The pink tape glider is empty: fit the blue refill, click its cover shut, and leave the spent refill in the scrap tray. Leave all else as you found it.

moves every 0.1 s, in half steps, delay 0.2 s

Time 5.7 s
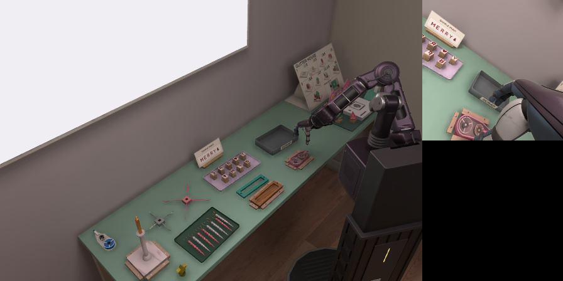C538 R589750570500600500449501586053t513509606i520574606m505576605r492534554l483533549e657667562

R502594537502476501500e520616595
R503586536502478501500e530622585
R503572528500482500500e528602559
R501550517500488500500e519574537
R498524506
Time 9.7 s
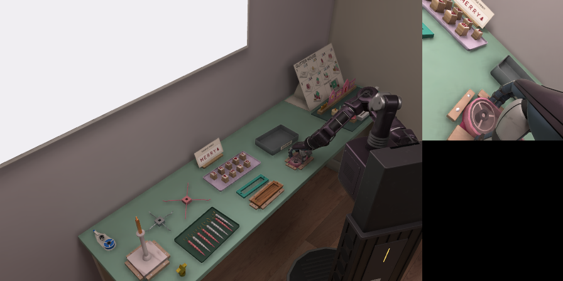C538 R590789581500600500429500571049t513508605i520570605m505569605r492534554l482533549e661712589

R500488500m500476493r500500498l500500498
R498482499r500500498l500500498
R499480497
R499474497r500500498l500501498
R498470499
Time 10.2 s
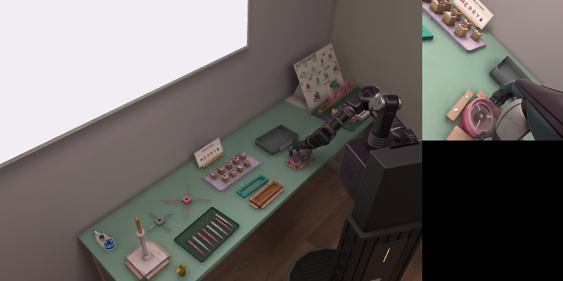C538 R590787581500600500429500571048t513508605i520570605m505569605r492534551l482533546e661711589

R498478499
Rr500501499l500501499
hold
hold
Rr499501499l500501499
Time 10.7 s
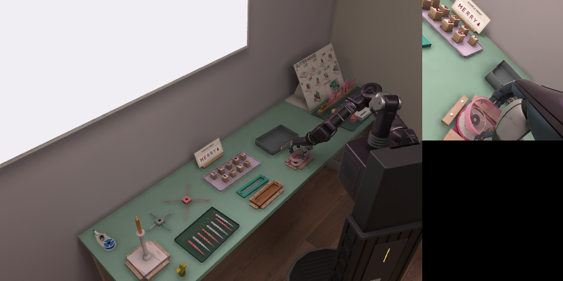C538 R590782581500600500429500571048t513508605i520570605m506569605r492534548l482534544e662707588

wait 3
R518500519500504500500r500501499
R536500543501508498500
R553498564501512498500
R563498576501514498500
R566498581500514500500
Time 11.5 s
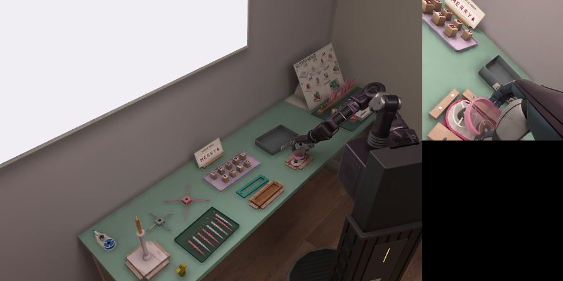C538 R595782587500600500432500573048t513508605i520570605m506569605r491536547l482535543e667707589

R566500578500514500500
R563506576501514498500e554500495
R555516566501512498500e541506496
R538532547501508498500e523520501
R521542526
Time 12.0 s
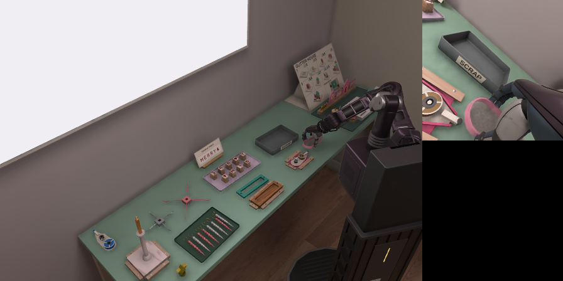C538 R611783607501600500441500581048t513508605i520570605m506569605r491536547l482535543e684707589

R508536510501502498500
R500522500t505545483
R498510496
R498504496502500501500
hold
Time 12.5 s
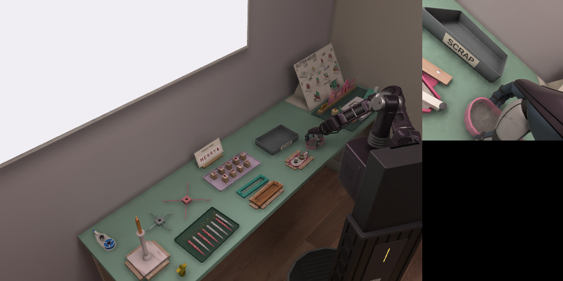C538 R616791612502600501444500583048t513508605i520570605m506569605r491536547l482535543e687712590

hold
R498500499
Rt502525496i499486499m499488498
R498498499t499500500i500499500m500499500
Rt500498500i500502500m500502500
Rt500496500i500504500m500504500
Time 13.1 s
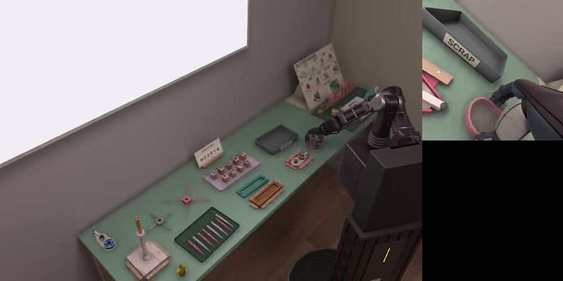C538 R615791612501600501444499583049t513508604i520570605m505569605r491536547l482535543e687713590

Rt500490499i500511500m500510500r500500501l500500501
Rt500490499i500512500m500512500r500497503l500500503
Rt500495500i500505500m500506500r500498505l500499503
R499496497t500501501i500498500m500501500r500499503l501498505
R499482497m500498500r500500502
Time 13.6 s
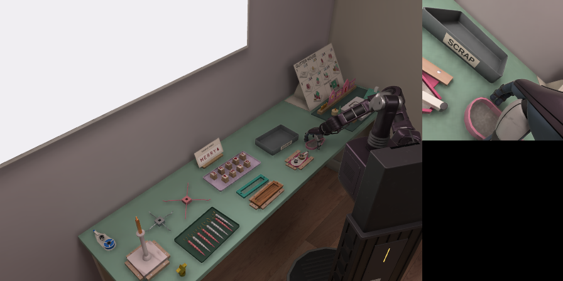C538 R615791612501600501444500583072t513497604i520582605m505580606r491534549l481535545e687713590

R496466495t500503500r500501503l500499502
R482458476500496500500l500500501
R465458455500490500500r500501503l500500501
R451472436498486499500r500500502
R444486426498484499500
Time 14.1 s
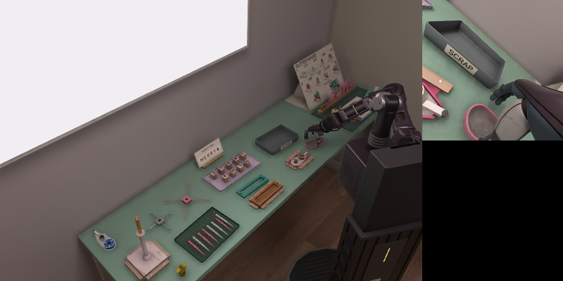C538 R613784609501600501442499582066t513500604i520578605m505579606r492534553l482533549e687709589

R441498422499482502500l501500501
R445506427499484502500e443502503
R457516442499488502500
R469520460500492500500
R483516479
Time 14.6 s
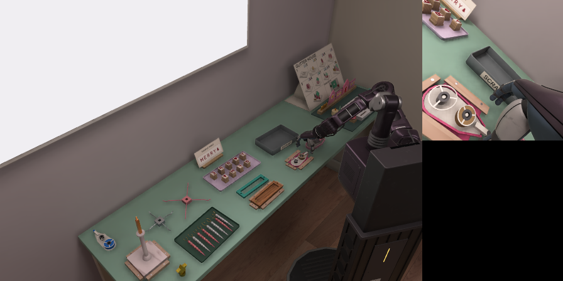C538 R600782592500600500432500573066t513500604i520578605m505579606r492534555l482533550e676706589

R494506491500498500500
hold
hold
hold
R498504499t500507500i500495500m500494500
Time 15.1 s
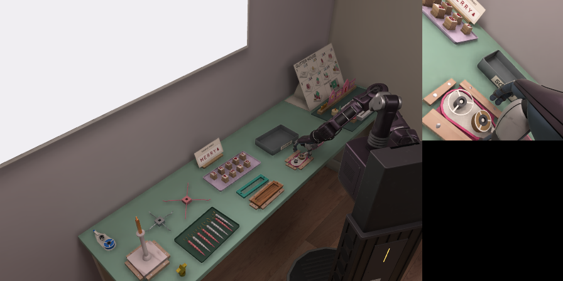C538 R597785588500600500430500571066t513500604i520578605m505579606r492534555l482533550e671709590

R498510499t500513500i500488500m500488500
R500514500m500488500
R500512500t500506500i500498500m500498499
R498510499t501521497i499491499m500491498r500500498l500500498
R499508497t500506499i500496499m500495499r500499500l500499500
R499510497t501520496i499487498m500487498r500500498l500500498
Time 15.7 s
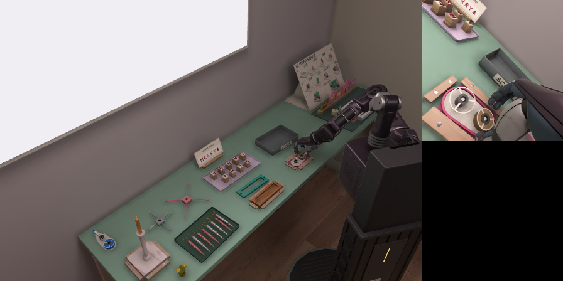C538 R597787588500600500430500571044t513511604i520568605m505568605r492534555l482533550e670710590

R498508499t499490501i501502500m500502501r500500501l500500501
R498506499t499489502i501504501m500504501r500500501
Rt499487501i501505501m500506501
Rt500494500i500502500m500503500
Rt501500500m500501500
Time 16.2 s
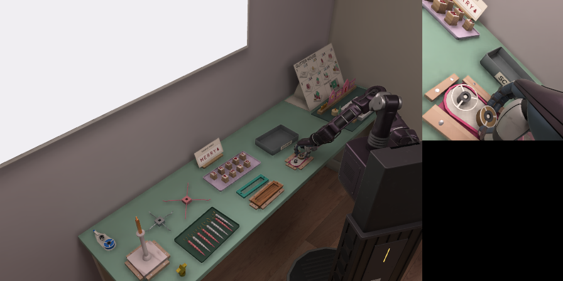C538 R597789588500600500430500571035t513516604i520564605m505564605r492534555l482533549e670712591

hold
Rt500506500i500495500m500495500
Rt500506500
Ri500495500m500495500
Rt500504500i500496500m500495500
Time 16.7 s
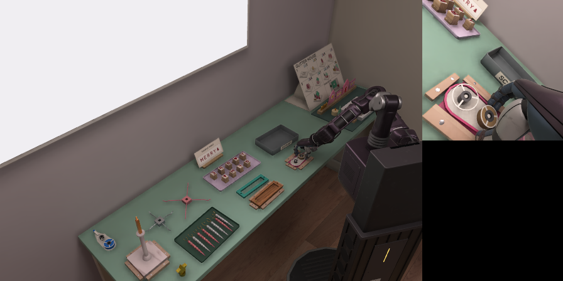C538 R597789588500600500430500571038t513514605i520564605m505564605r492534555l482533550e670712591

Rt500504500i500496500m500495500
Rt500504500i500496500m500495500
Rt500501500i499500500m500499500
Rt501510498i499496499m500496499r500500499l500500499
Rt502520494i499491498m500492497r500500497l500500498
Rt502527491i499487497m499488495l501500498
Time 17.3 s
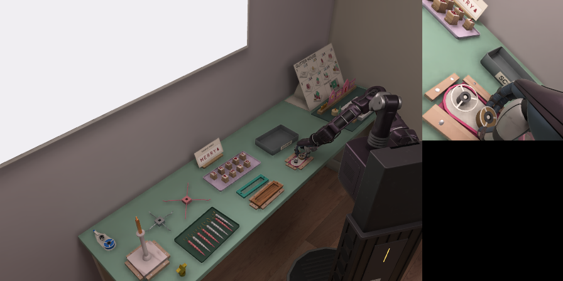C538 R597789588500600500430500571028t513518605i520559605m505558606r492534555l482533550e670712591

R498496499t502525491i499487496l501500498
R498490499t502525491i498485496m499486495r500500498l501501498
R498484499r500500498
R499480497r500500498l500500498
R499478497r500500498l500500498
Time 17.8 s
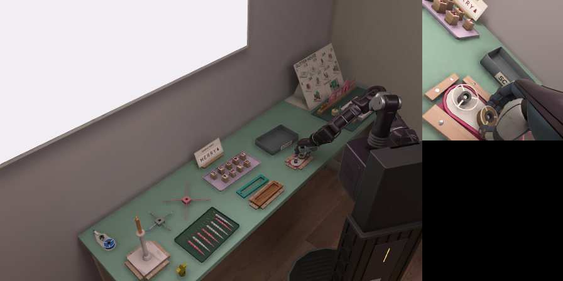C538 R597789588500600500430500571024t513521604i521559605m504558605r492534552l483533547e670712590

R498474499
R498476499m501487495r500500498l500500498
hold
hold
Rr500501499l500501499
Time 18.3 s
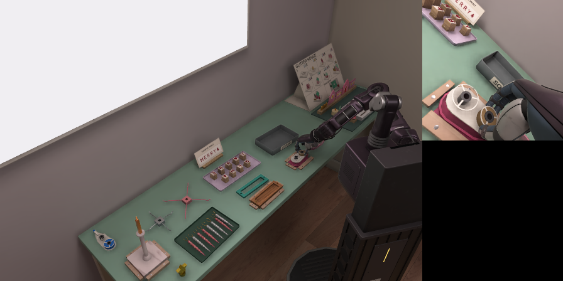C538 R597783588500600500430500571024t513521604i520559605m504557605r492534549l482534545e671707590

hold
R497496501
R491482511
R481468525499502502500r499501499l500501500
R463470552499504502500
